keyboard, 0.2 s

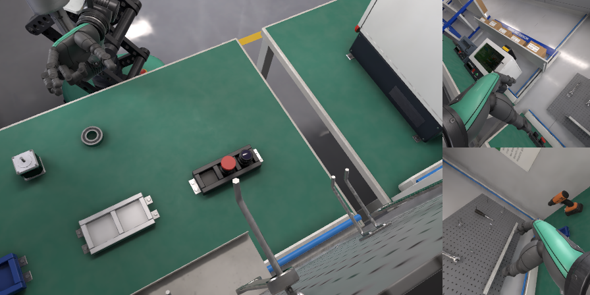R -219 582 405, 50 -14 -85, -86 -2 -50, 89, tips 15 -6 124, 24 95 126, 6 100 125, -10 40 66, -21 39 60. L 38 749 996, 11 -7 -99, -93 34 -13, 96, tips 15 12 123, 21 -106 124, 4 -106 125, -13 -107 122, -28 -104 102. Camera 992, 6 91 41, 100 -6 0

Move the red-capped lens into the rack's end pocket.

R> d22 f24 s3 i3 q4 j6 x20 thumb 0 7 0 index 0 -6 0 middle 0 -6 0
